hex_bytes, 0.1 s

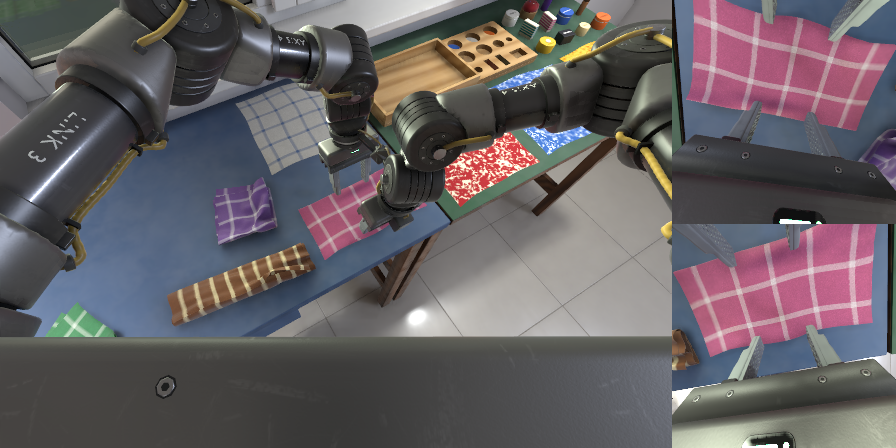R 88 599 327, -11 97 20, 87 0 49, 60. L 33 596 421, 8 99 -14, -87 0 -49, 60. Base. Head 0 62. Camera 1413, 0 88 47, 100 0 0

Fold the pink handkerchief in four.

8027FE8087FA7F980B73F80080080080080080073C800800800800800
